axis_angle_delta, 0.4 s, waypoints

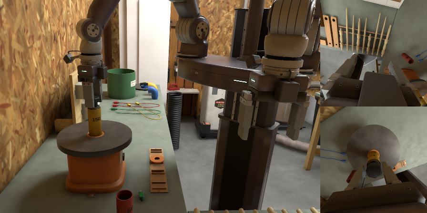R 455 -283 289, -1 0 -100, -85 -52 0, 50. L 388 247 334, 1 0 -100, 71 -70 0, 94. Base. Camera 882 388 541, -71 -63 -32, -67 74 3

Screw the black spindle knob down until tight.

right position: 0.0 0.0 0.0; rotation: 0.00 0.01 -1.00 24.5; gripper: 3.1
left position: 0.0 0.0 0.0
base: 0.0 0.0 0.0
